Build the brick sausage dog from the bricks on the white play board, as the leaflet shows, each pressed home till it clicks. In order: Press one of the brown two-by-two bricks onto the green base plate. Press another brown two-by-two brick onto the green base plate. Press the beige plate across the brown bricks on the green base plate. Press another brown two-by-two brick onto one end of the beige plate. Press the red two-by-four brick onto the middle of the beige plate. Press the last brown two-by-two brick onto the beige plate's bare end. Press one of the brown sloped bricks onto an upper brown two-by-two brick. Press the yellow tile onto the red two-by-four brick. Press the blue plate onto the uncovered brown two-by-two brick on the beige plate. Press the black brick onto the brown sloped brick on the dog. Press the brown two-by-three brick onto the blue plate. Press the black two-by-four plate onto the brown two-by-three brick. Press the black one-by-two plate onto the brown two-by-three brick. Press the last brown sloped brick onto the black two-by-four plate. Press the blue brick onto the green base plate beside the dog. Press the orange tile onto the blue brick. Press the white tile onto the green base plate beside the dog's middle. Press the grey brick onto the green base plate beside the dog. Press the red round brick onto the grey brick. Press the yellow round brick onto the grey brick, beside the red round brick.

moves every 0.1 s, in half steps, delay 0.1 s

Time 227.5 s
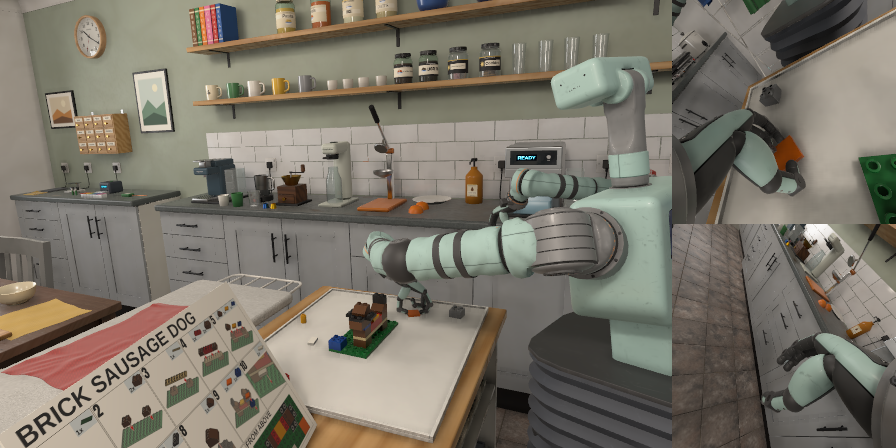C513 R620601609497600502471498596041t513513604i520566605m505566605e702570587 L542636545492598484400491498017t514482590i515442591m505463560e528578483

Li500504499
Lm500500497
hold
hold
L501486497m500500498
L498470497
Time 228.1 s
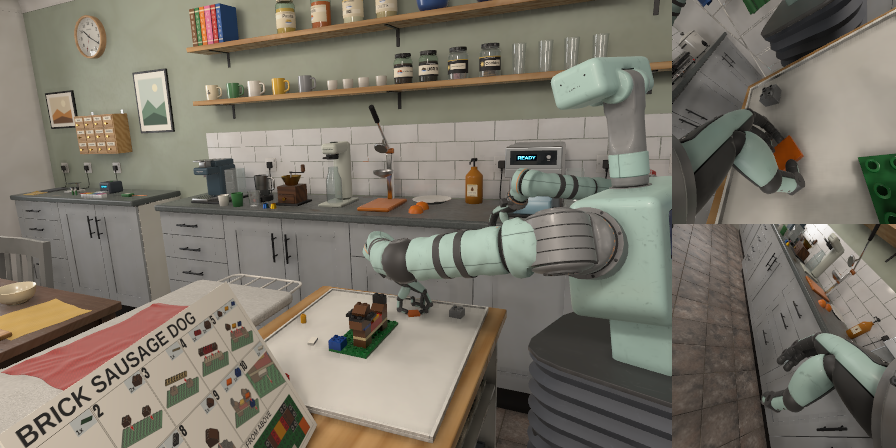C513 R620601609497600502471498596041t513513604i520566605m505566605e702570587 L542635545491598484400491498017t514481591i514442591m505463556e528578483

L493448492500498500500
L489430485500494500500
L476422477498486501500
R500496496 L463422466497478499500
L451430457497472499500
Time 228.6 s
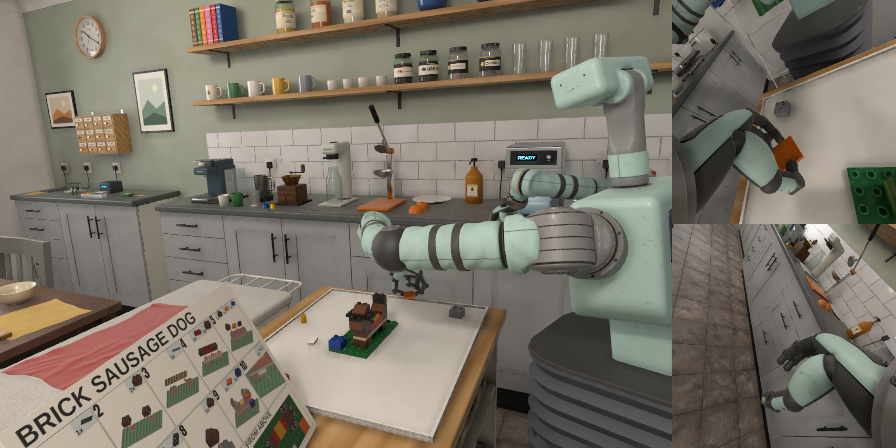C513 R620601609497600502471498596041t513513604i520566605m505566605e702570587 L536617540492598483401490488016t514481591i514442591m505463555e521568476

L445444451497468499500
L441454448497464499500
L438462445496464500500e475470438
L437470444496464500500
L438476445496464500500
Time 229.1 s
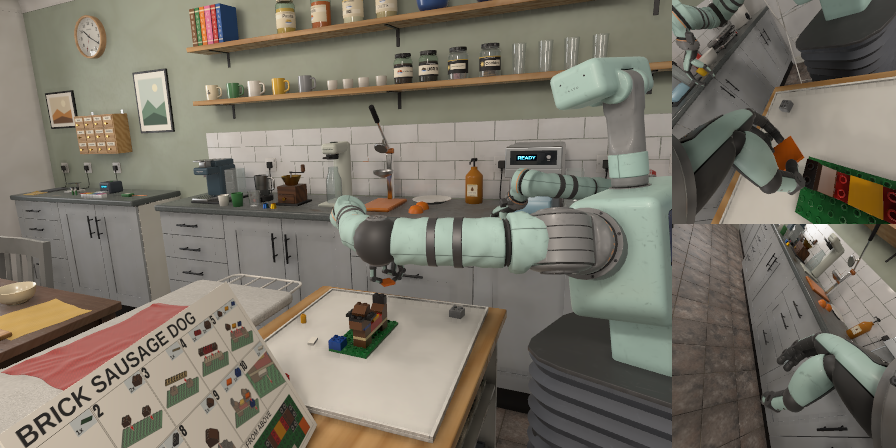C513 R620601609497600502471498596041t513513604i520566605m505566605e702570587 L520606526498598479410489457016t514481591i514442591m505463555e513559457

L435482445497462499500
L434488443497462499500
L434494443495462498500
L435498445495462498500
L435504445497462499500
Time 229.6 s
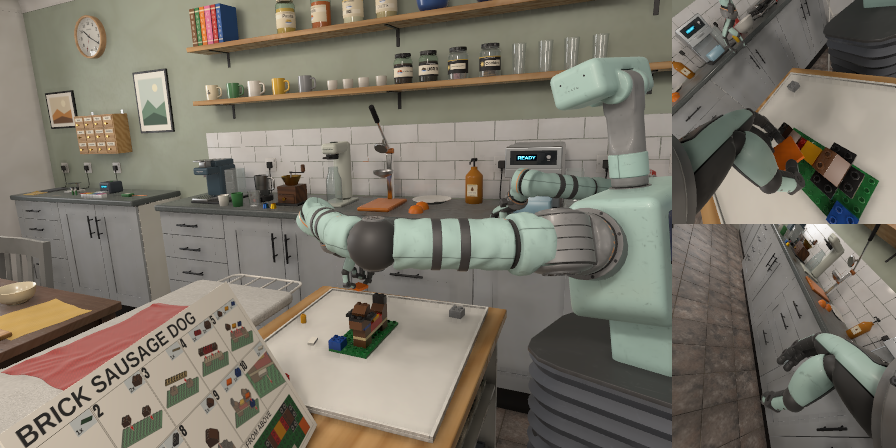C513 R620601609497600502471498596041t513513604i520566605m505566605e702570587 L502604511508597476432488428016t514481591i514442591m505463555e511557440

L438516445497464499500
L450538455497470499500
L463558466498478501500e500518484
L480570481498488501500
L496570493
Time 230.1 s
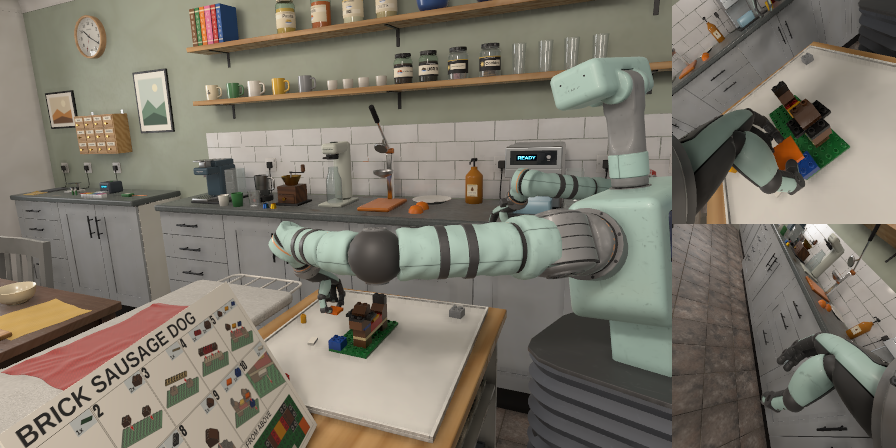C513 R620601609498600502471498596041t513513604i520566605m505566605e702570587 L490616501515596477451487414016t514481591i514442591m505463555e511561433

L503554498
L504530500
L502510499
L502502499
hold
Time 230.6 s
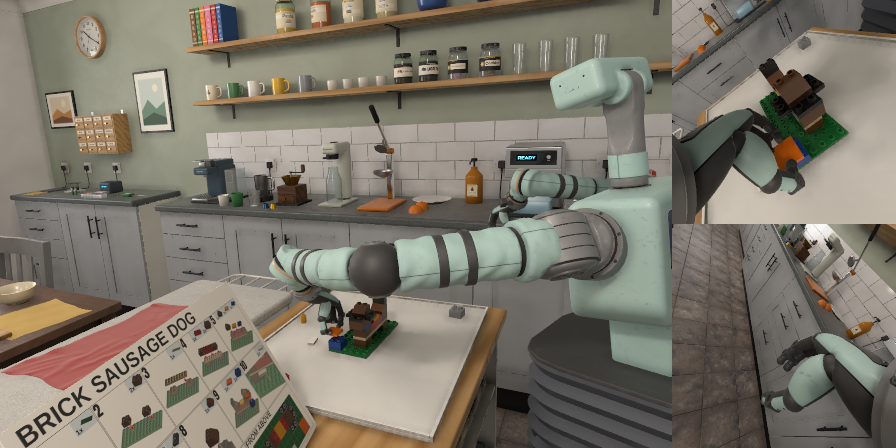C513 R620601609498600502471498596041t513513604i520566605m505566605e702570587 L490625501514596477451487414016t514481591i514442591m505463555e511565434

hold
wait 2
L504496500
hold
L503496501
hold
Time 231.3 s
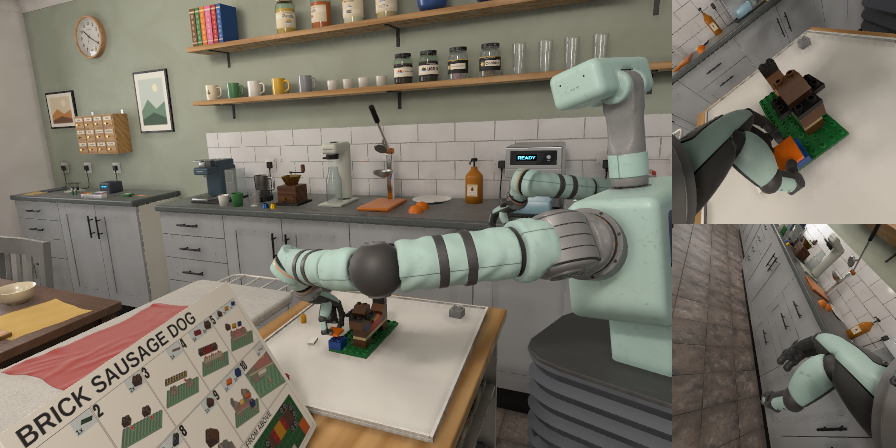C513 R620601609498600502471498596041t513513604i520566605m505566605e702570587 L490625501514596477451487414016t514481591i514442591m505463555e511565434

hold
hold
L504502500501500497500
L507506501500500496500
L507510501500500496500
